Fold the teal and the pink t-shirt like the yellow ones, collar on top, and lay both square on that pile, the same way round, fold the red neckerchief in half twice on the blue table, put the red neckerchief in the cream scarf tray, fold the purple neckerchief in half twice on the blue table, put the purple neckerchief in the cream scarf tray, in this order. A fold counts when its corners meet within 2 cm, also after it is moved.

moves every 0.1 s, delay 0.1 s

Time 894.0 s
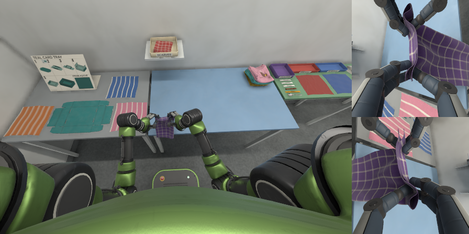C561 R492677349447555564498424565000t500494643i512507645m488507645e556654249 L471679348550555566501576435000t500506643i512494645m488493645e446654238

R500508521 L500508520
R500508520499500500500 L500508519
R500508520 L500508519499499500500
R500508519499500500500 L499508519
R500508518 L499508518499500500500
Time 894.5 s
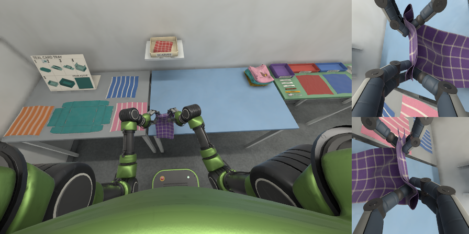C561 R492680358447556563498425566000t500494643i512507645m488507645e553654256 L470682356550556566502575434000t500506643i512494645m488493645e445654246

R499508518499500500500 L499508517499500500500
R500508517499500500500 L500508517498500500500
R500508516498500500500 L500508516
R500508515 L500508516
R500508514498500500500 L500508514498500500500
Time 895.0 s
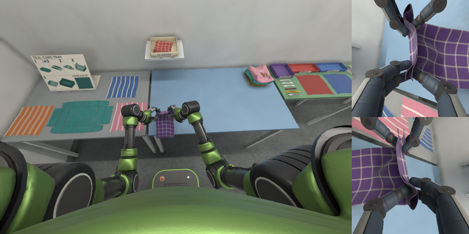C561 R492684365447557562498426567000t500494643i512507645m488507645e551653262 L470685363550557565502574433000t500506643i512494645m488493645e445654253

R500508514 L500507514
R500508513498500500500 L500507513
R500507513 L500507512499500500500
R500506512 L500507511
R500507511499501500500 L499507511498500500500
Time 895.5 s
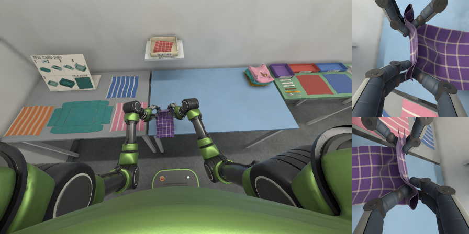C561 R492687371447559561498427569000t500494643i512507645m488507645e549652268 L470689368550559564502573431000t500506643i512494645m488493645e445653259

R500506510499501500500 L499506510
R500506509498500500500 L499506509
R500506508 L500506508499500501500
R500505508 L500505508
R500505506499500499500 L500505507499500500500
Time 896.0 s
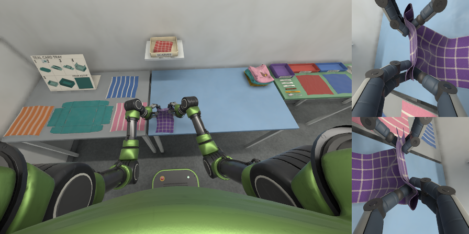C561 R492690375447560560499429570000t500494643i512507645m488507645e548651272 L470691373550560562502571430000t500506643i512493645m488493645e445653264

R500503504 L500503504499500500500
L500501502
R500500500500500500500
hold
hold
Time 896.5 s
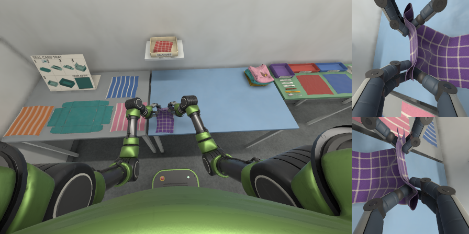C561 R492691377447561559498429571000t500494643i512507645m488507645e548651274 L470693374550561562502571429000t500506643i512494645m488493645e445652266

hold
R500500501 L500501501
R500502503 L500502503
R500503505 L500504505
R500505506499500500500 L500505507499500500500
R500506507 L500506508
R500507507 L500506508
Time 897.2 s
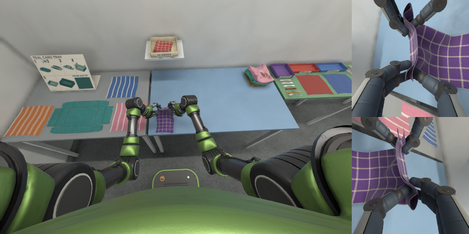C561 R492692378447561559498429571000t500494643i512507645m488507645e547650275 L470694376550561562502571429000t500506643i512494645m488493645e445652268

R500508507499500500500 L499507508499500500500
R500508506 L499508507
R500509505 L499509506
R500509505 L500509506
R500509504 L500509505
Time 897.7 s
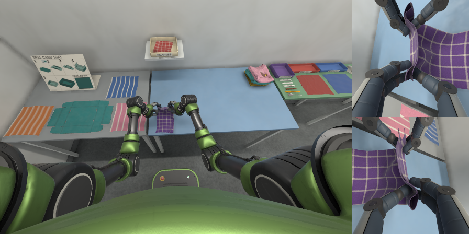C561 R491696381447562558498430572000t500494643i512507645m488507645e547649278 L470697379550562561502569428000t500506643i512494645m488493645e444651271

R500509504 L500509505
R500509503 L499509504
R500508502 L499508503
R500507501 L499507502
R500506500 L500506501
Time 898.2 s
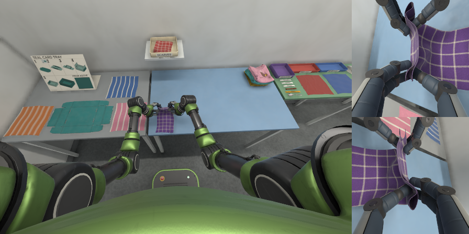C561 R491699383447562558498430572000t500494643i512507645m488507645e546649280 L469701381550562561502569428000t500506643i512494645m488493645e444650274

R500504500
hold
hold
hold
hold
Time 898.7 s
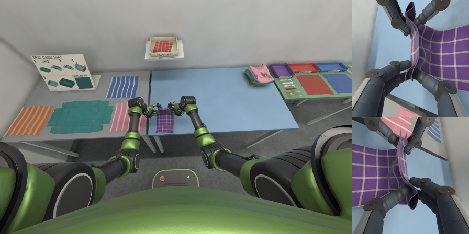C561 R491701383447562558498430572000t500494643i512507645m488507645e546648281 L469703382550562561502569428000t500506643i512494645m488493645e444650274

R500500498 L500501498
R500502496 L500502496
R500503494 L500504495
R500504493 L500504494
R500505492 L499504493
R499505492 L499505492
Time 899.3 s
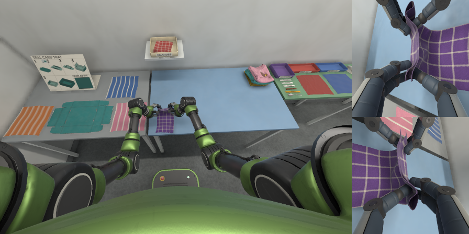C561 R491702382447562558498430572000t500494643i512507645m488507645e546649280 L469704381550562561502569428000t500506643i512494645m488493645e444650273

R499506491 L499505491
R499506490 L499506490
R500506488 L500506489
R500506487 L500506489
R500506486 L500505488
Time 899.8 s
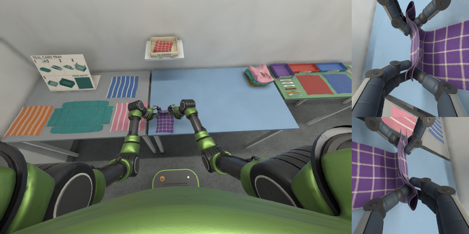C561 R491705378447562558498430572000t500494643i512507645m488507645e547650277 L469707377550562561502569428000t500506643i512494645m488493645e444651270

R499506486 L499505486
R499506484 L499505485
R499506483 L499505484501500500500
R500506482501500500500 L500505483
R500506481 L500505482
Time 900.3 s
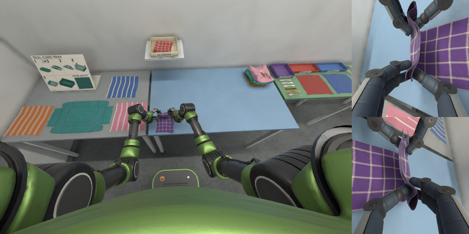C561 R490708373447562558498430572000t500494643i512507645m488507645e548651272 L468709372550562561502570428000t500506643i512494645m488493645e444652266

R500506480 L500505482501500500500
R500506480501500500500 L500505481
R500506481 L500505482501500500500
R500507482 L500506482501500500500
R500507483501500500500 L500506484
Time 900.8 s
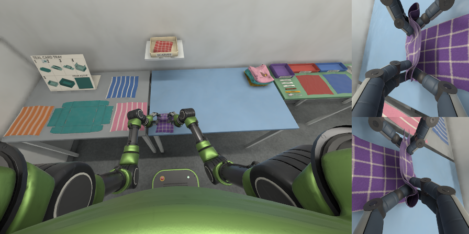C561 R490710366447561559498430571000t500494643i512507645m488507645e550653266 L468711366550561561502570429000t500506643i512494645m488493645e445653259

R500507484 L500506484
R500507484 L500506485501500500500
R500507485501500500500 L500506485
R500507485 L500506486
R500507486 L500506487
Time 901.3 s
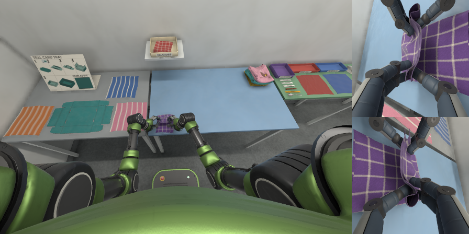C561 R490713360447561560498429570000t500494643i512507645m488507645e551654260 L468714360550560562502571430000t500506643i512494645m488493645e445654253

R500506488 L500506487
R500506488 L500506489501500500500
R500506489501500501500 L500505490
R500505490 L500505490
R500505491 L500504491
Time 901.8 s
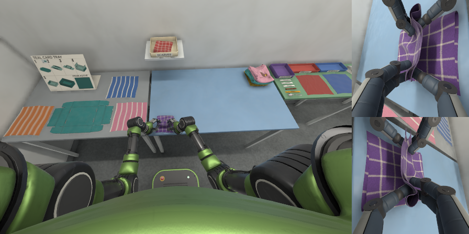C561 R490716356447560560498428570000t500494643i512507645m488507645e553654257 L468716356550560563502572430000t500506643i512494645m488493645e445654249

R500504492 L500504492
hold
hold
L500500498
hold
hold
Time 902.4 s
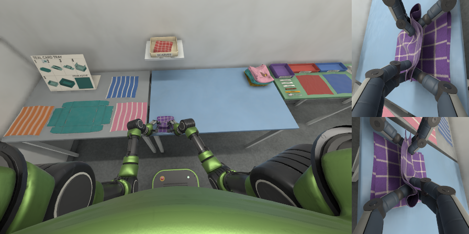C561 R490717354447559560499428569000t500494643i512507645m488507645e553654255 L468717354550560563502572430000t500506643i512494645m488493645e445654247

R501500498 L500500498
R501501497 L500501497
R500502496 L500502495
R500503495 L500502494
R500503494 L500502493
R501504493 L500503493
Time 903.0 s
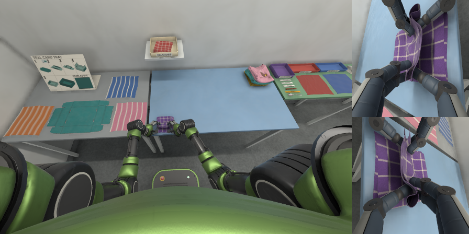C561 R490718352447559560499428569000t500494643i512507645m488507645e554654254 L468718352550560563502572430000t500506643i512494645m488493645e445654246

R501504493 L501503493
R501504493 L501504493
R500504493 L501503492
R500504493 L500503493
R500503494 L500503493
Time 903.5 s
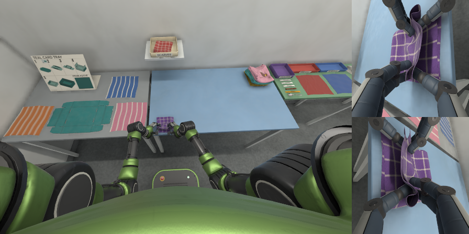C561 R490720350447559561499428569000t500494643i512507645m488507645e554654252 L468720350550560563502572430000t500506643i512494645m488493645e445654244

R500502495 L500502495
hold
R500500498 L500500498
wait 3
R499500499 L499500499
R498500500 L498500500
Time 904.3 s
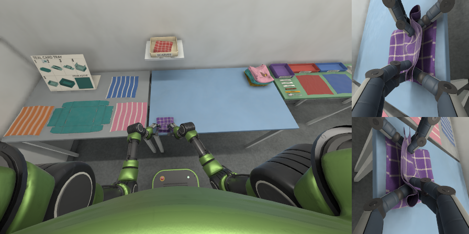C561 R490721349447559560499428569000t500494643i512507645m488507645e555654251 L468721349550560563502572430000t500506643i512494645m488493645e446654242

R497500500 L497500500
R497499500
R497499500 L497500500
hold
R498499499 L498500500
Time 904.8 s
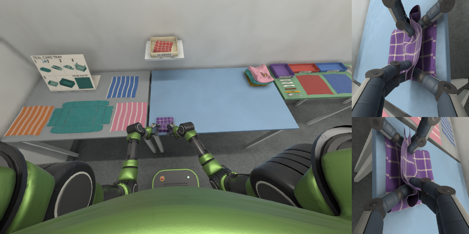C561 R489721349447559560499428570000t500494643i512507645m488507645e555654252 L467721349550560563502572430000t500506643i512494645m488493645e446654242

hold
hold
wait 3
R500497502t500506498i500495498m500494498
R500495504t500499500i500500499m500500499
R500494506t500492502i500506501m500506501
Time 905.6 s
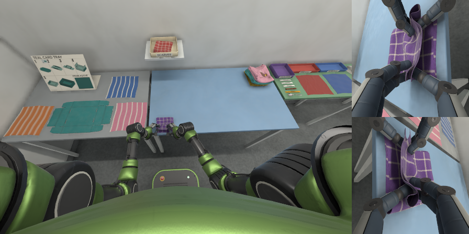C561 R488721349447559560499428570000t500494643i512507645m488507645e554654252 L466721349550560563502572430000t500506643i512494645m488493645e446654243

R500495504t500490502i500507501m500507501
R500496503t500487503i500510502m500510502
R500496502t500493501i500506501m500506501
R500496502t500493501i500507501m500507501
R501496502
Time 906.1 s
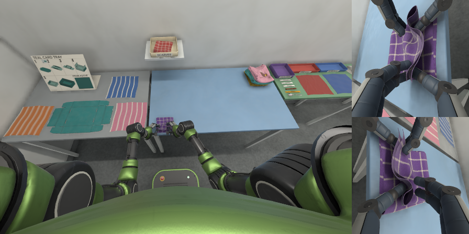C561 R488719351447559560499428569016t500482645i512515647m488516647e554654253 L466721349550560563502572430000t500506643i512494645m488493645e446654243

R503497501m500503500
R505498500t500499500
R507499500 L500499499
R508499499
R509498500
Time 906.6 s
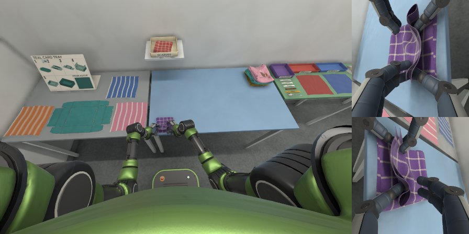C561 R489718352447559560499428569024t500479646i512520647m488520647e554654253 L466721349550560563502572430000t500506643i512494645m488493645e446654243

R509498499
R510498500
R510499499
R511498500
R511498500
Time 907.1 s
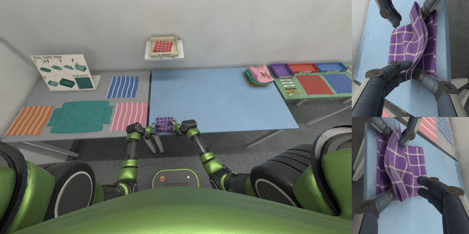C561 R493718352447559560499428569024t500479646i512520647m488520647e555654252 L466721349550560563502572430000t500506643i512494645m488493645e446654243

R511498500
R511499499
R511499499
R511499499
R510498499
